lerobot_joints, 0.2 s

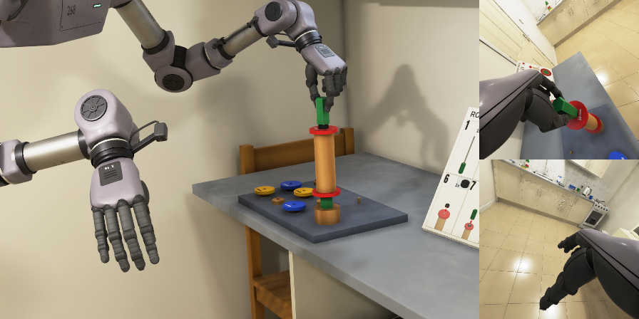R joints -27 7 129 -32 -81 81, 307 -393 228, 24 -2 -97, 28 -96 9, 96, tips 15 -12 123, 26 105 124, 5 106 125, -16 106 122, -40 102 103. L joints 9 36 113 56 -84 -23, 486 352 298, 0 2 -100, -76 65 1, 12, tips 14 -27 124, 22 -64 125, 5 -43 67, -11 -40 59, -27 -38 53. Torso joints 790. Base. Camera 702 -1441 623, -22 95 -24, 97 21 -7
{"right_j1.pos": -26.6, "right_j2.pos": 7.0, "right_j3.pos": 128.6, "right_j4.pos": -32.3, "right_j5.pos": -81.0, "right_j6.pos": 81.0, "right_grip.pos": 100, "right_thumb_x.pos": 15.0, "right_thumb_y.pos": -12.0, "right_thumb_z.pos": 123.1, "right_index_x.pos": 25.9, "right_index_y.pos": 105.4, "right_index_z.pos": 124.4, "right_middle_x.pos": 5.0, "right_middle_y.pos": 106.3, "right_middle_z.pos": 125.3, "right_ring_x.pos": -16.1, "right_ring_y.pos": 106.2, "right_ring_z.pos": 121.7, "right_little_x.pos": -39.7, "right_little_y.pos": 102.0, "right_little_z.pos": 103.2, "left_j1.pos": 9.4, "left_j2.pos": 36.5, "left_j3.pos": 113.4, "left_j4.pos": 55.7, "left_j5.pos": -84.3, "left_j6.pos": -22.6, "left_grip.pos": 12, "left_thumb_x.pos": 14.2, "left_thumb_y.pos": -26.7, "left_thumb_z.pos": 124.1, "left_index_x.pos": 22.0, "left_index_y.pos": -63.8, "left_index_z.pos": 125.1, "left_middle_x.pos": 5.0, "left_middle_y.pos": -43.5, "left_middle_z.pos": 66.6, "left_ring_x.pos": -11.5, "left_ring_y.pos": -40.3, "left_ring_z.pos": 58.6, "left_little_x.pos": -27.2, "left_little_y.pos": -37.7, "left_little_z.pos": 53.4, "t1.pos": 790.1, "forward.pos": 0.0, "left.pos": 0.0, "turn_left.pos": 0.0}

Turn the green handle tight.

{"right_j1.pos": -26.6, "right_j2.pos": 7.0, "right_j3.pos": 128.6, "right_j4.pos": -32.3, "right_j5.pos": -81.1, "right_j6.pos": 81.1, "right_grip.pos": 100, "right_thumb_x.pos": 15.0, "right_thumb_y.pos": -12.0, "right_thumb_z.pos": 123.1, "right_index_x.pos": 25.9, "right_index_y.pos": 105.4, "right_index_z.pos": 124.4, "right_middle_x.pos": 5.0, "right_middle_y.pos": 106.3, "right_middle_z.pos": 125.3, "right_ring_x.pos": -16.1, "right_ring_y.pos": 106.2, "right_ring_z.pos": 121.8, "right_little_x.pos": -39.7, "right_little_y.pos": 102.0, "right_little_z.pos": 103.2, "left_j1.pos": 18.2, "left_j2.pos": 35.9, "left_j3.pos": 102.6, "left_j4.pos": 70.9, "left_j5.pos": -96.6, "left_j6.pos": -50.5, "left_grip.pos": 0, "left_thumb_x.pos": 15.9, "left_thumb_y.pos": -39.7, "left_thumb_z.pos": 121.1, "left_index_x.pos": 21.0, "left_index_y.pos": -52.1, "left_index_z.pos": 121.3, "left_middle_x.pos": 5.0, "left_middle_y.pos": -43.5, "left_middle_z.pos": 63.6, "left_ring_x.pos": -11.4, "left_ring_y.pos": -41.0, "left_ring_z.pos": 57.3, "left_little_x.pos": -27.2, "left_little_y.pos": -38.7, "left_little_z.pos": 51.4, "t1.pos": 790.0, "forward.pos": -0.1, "left.pos": 0.1, "turn_left.pos": 0.0}
